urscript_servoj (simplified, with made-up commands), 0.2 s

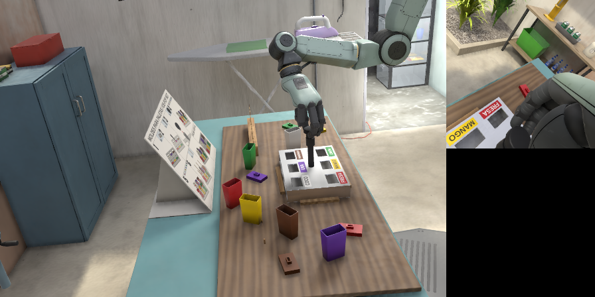R joints -31 15 90 38 -108 -87, 399 330 184, 0 -1 -100, -64 77 0, 32, tips 19 31 148, 31 81 150, 8 83 150, -14 48 79. Torso joints 827. Base. Camera 102 1487 724, 41 -80 -44, -91 -40 -12
servoj([-0.5420, 0.2677, 1.5739, 0.6719, -1.8849, -1.5242])
rq_move(184)
set_thumb([0.019, 0.031, 0.148])
set_index([0.031, 0.081, 0.150])
set_middle([0.008, 0.083, 0.150])
set_ring([-0.014, 0.048, 0.079])
set_torso([0.827])
set_base([0.000, 0.000, 0.0000])

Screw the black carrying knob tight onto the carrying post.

servoj([-0.5315, 0.1575, 1.7253, 0.6316, -1.7101, -1.2318])
rq_move(222)
set_thumb([0.020, 0.044, 0.146])
set_index([0.030, 0.077, 0.149])
set_middle([0.007, 0.076, 0.148])
set_ring([-0.014, 0.048, 0.076])
set_base([0.000, 0.000, 0.0002])
